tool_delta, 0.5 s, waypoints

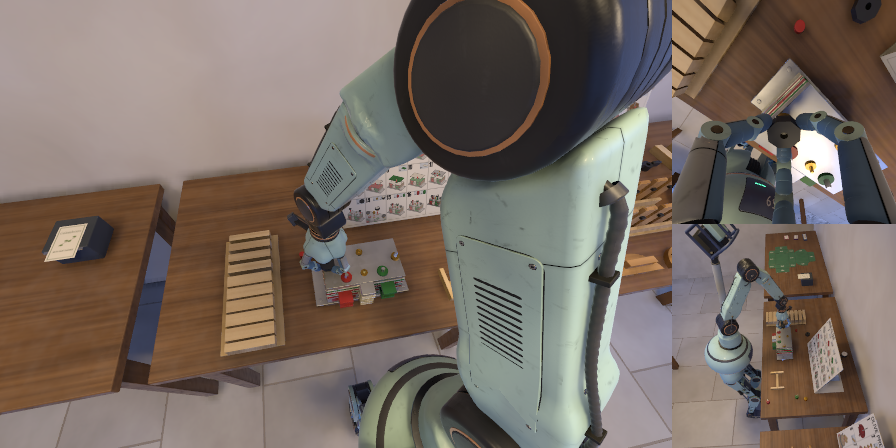R -22 614 298, 0 100 0, 91 0 41, 31, tips 0 -23 146, 20 12 146, -20 12 146. Base. Head -10 56. Camera 754, 0 83 56, 100 0 0

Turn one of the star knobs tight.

R500500499501500605502t500498500i502501500m498501500 B501499500
